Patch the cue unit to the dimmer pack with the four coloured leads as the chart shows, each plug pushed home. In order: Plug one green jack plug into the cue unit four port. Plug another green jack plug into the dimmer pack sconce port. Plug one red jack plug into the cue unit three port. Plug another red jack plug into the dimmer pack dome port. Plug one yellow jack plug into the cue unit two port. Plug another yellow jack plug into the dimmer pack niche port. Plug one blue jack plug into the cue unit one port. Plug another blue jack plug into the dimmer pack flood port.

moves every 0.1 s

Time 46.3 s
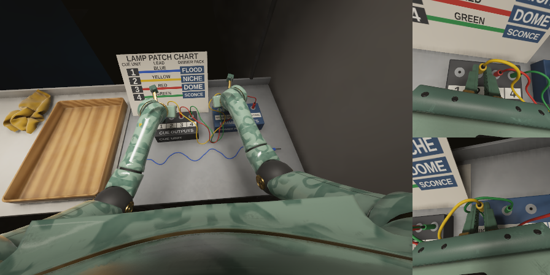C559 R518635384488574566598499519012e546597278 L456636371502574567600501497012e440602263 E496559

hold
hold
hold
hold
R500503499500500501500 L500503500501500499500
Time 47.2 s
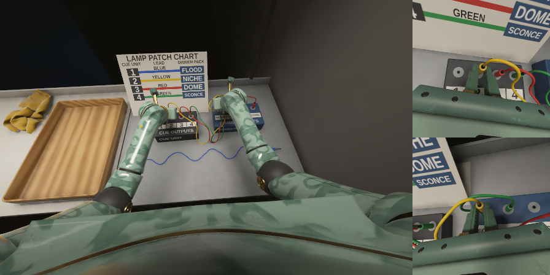C559 R518638384486574566598501519012e546597278 L456639371503573568600499497012e439603263 E496559

R500507499 L500506499
R500509499 L500509499
R500511500 L500512499
R500513500 L500514500
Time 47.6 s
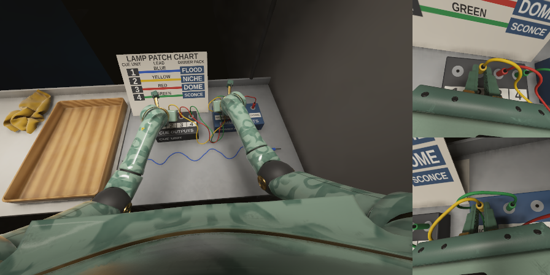C559 R518642384487574566598501519012e546597279 L456643372503572569600500497012e439603263 E496559

R500516499 L500516500
R500518500 L500517500
R500519500 L500518500
R500519500 L500520500
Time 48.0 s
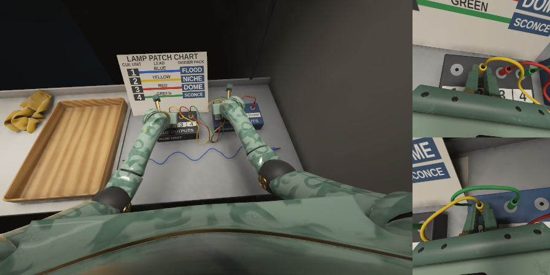C559 R518646385486573567598501519012e547597280 L455647372502572570600500497012e439603264 E496559

R500514500 L500515500
R500511499 L500511499
R500509500 L500509499
R500505499 L500505499
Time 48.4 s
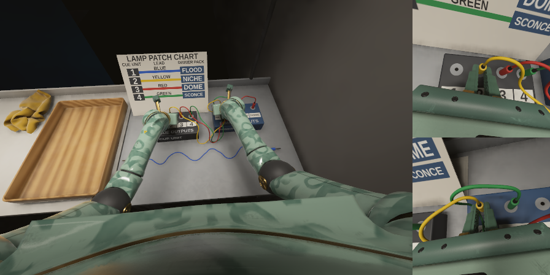C559 R518646385486573567598501519012e547597279 L456647372502571570600500497012e439603263 E496559

R500501499 L500501499
R500500499 L500500499
hold
hold
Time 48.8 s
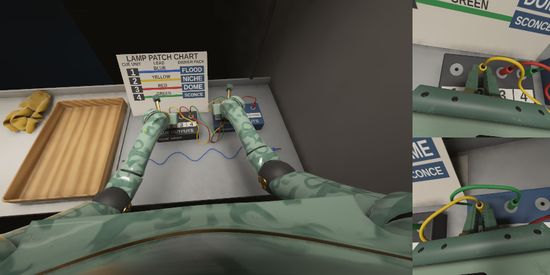C559 R518646384486573567598501519012e547597279 L456647371503572569600500497012e439603263 E496559

R500500499499500500513 L500499499499500500513
hold
hold
hold
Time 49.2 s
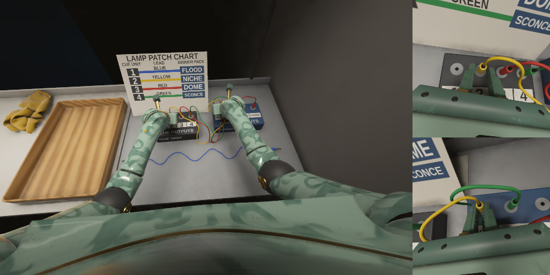C559 R518646384486573567598501519012e547597279 L456647371503573569600500497025e439603263 E496559

hold
R500499499
hold
hold
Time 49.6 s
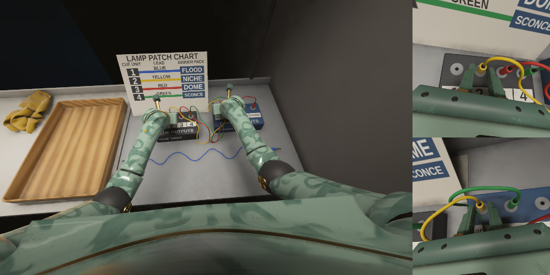C559 R518646384486574566598501519025e547597279 L456647371503573568600500497025e439603263 E496559

hold
hold
R501490494 L500493493500500501500
R503479488 L499486485500501504500
R505469481501499496500 L497482481500504512500
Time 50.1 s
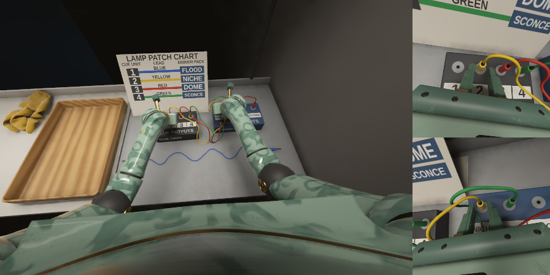C559 R519642381486574566598501519025e547599275 L456644368501573568600502496025e439604260 E496559

R506462478502498492500 L495482480500506520500
R507458477502495484500 L493483480498507523500
R507456479502493478500e495504489 L490486479497507524500
R508454481502493474500e493501496 L487489478495506524500
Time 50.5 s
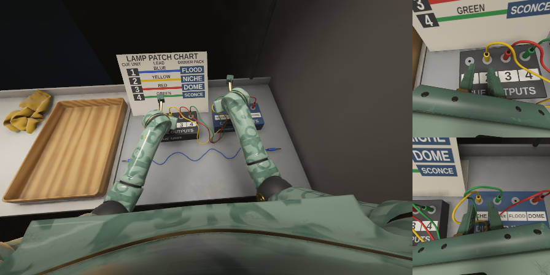C559 R521628374494574567596485524025e545602268 L453638361489573568596527488025e439606254 E496559

R509455482500493473500e497498503 L484492478493506524500
R516459480498493473500e503498506 L482495478492507524500
R525465477496493473500e505500502 L481497478490507523500
R534477473493493474500e507504496 L481499478489506522500
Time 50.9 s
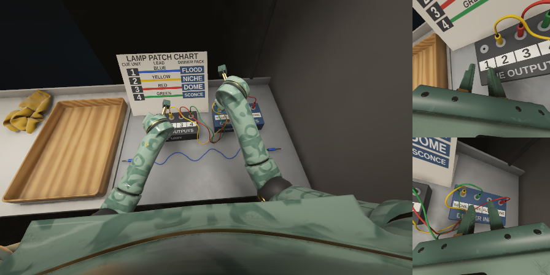C559 R528609364517572567578449535025e546602269 L446635351468572562577557473025e437607250 E496559

R540488471491493474505 L480500478487506521505
R545498472490493474500 L479501478486506521500
R546503472488493475505 L480501479484507520507e493500497
R546507472486494476500 L480502479483507519500e493499498
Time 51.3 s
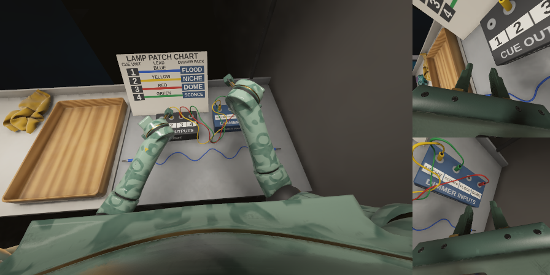C559 R545606352536572560552431551035e552605264 L438635342453571552555570454034e434608248 E496559

R545511473484494477504 L479503479482506517504e495500498
R543516474482494478500 L479504479481506516500
R541522475481494479500 L480505479480506515500
R536529477479494481500 L480506479479506514500
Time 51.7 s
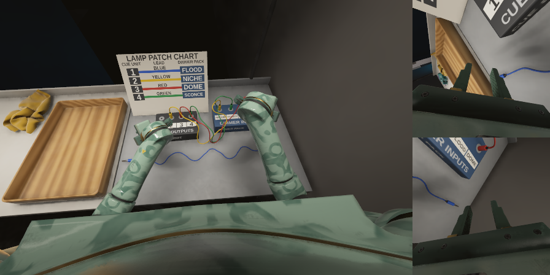C559 R562613341553571547525434571039e562607258 L429636334440570538533565432038e432608247 E496559

R530535480478494483500 L481507479478506512500
R522541484477494485500 L482508479478506510500
R514545488476494487500e510498502 L483511480477506509500
R508547492475494488500 L486516483476506508500
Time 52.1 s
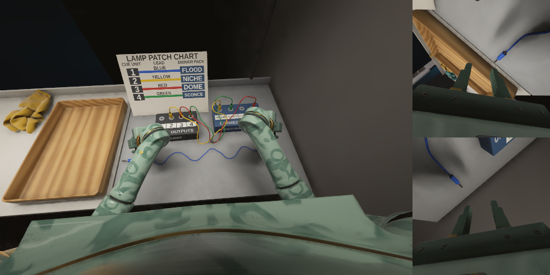C559 R572630335566570529505458591039e568607256 L421640325432570522517544412038e432608246 E496559

R505547495474494490500 L489519487476506506500
R502546496475494493500 L493522491476505504500
R500541496478495496500 L497524493477505503500
R500533497485497498500 L500522496481504502500
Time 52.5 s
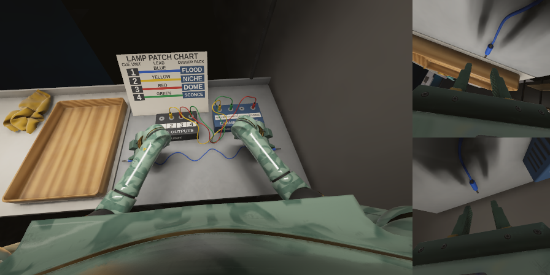C559 R574649333572568509494492600039e566606263 L418649321428569503507512401038e434607251 E496559

R500524498492498499500 L501518497487503500500
R500513499497499500500 L500510499
L500504499
L500500500500500500500
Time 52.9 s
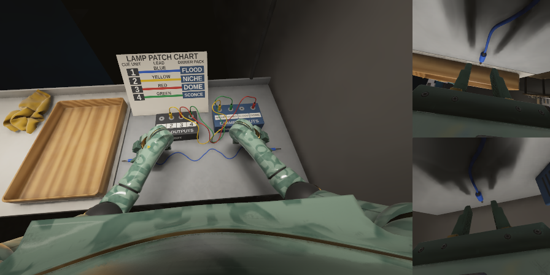C559 R574655333573568505493500600039e565605265 L418654320427569497505500400038e435606254 E496559

hold
hold
R506504500500500500489 L495505499500499500489
R511509499 L490510499500498500500
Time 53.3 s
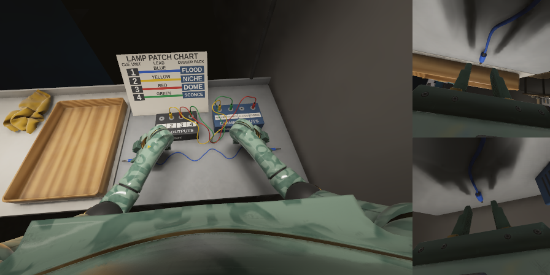C559 R574656333573568505493500600029e566605265 L417655320427568496505500400038e435606254 E496559

R514511500 L488512499500498500500
R512512500 L489512499500498500500
R509511500 L492511499
R505510499 L495510499
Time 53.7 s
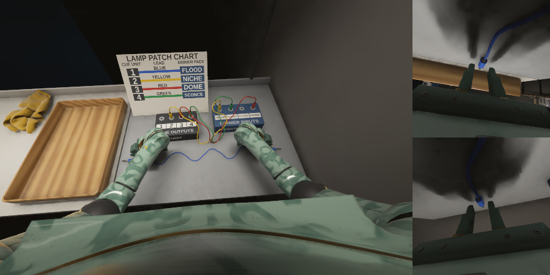C559 R579661332573568505493500600028e569604266 L413660320427568494508499400027e432605256 E496559

R503508500 L497508500
R502506500 L498506500
hold
hold
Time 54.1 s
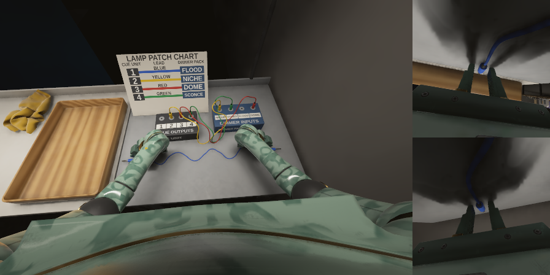C559 R580663332573568505493500600028e569604267 L412663320427568494508500400027e431605257 E496559

hold
R500500500500500501472 L500500499500500499472
hold
R500500499500500500500
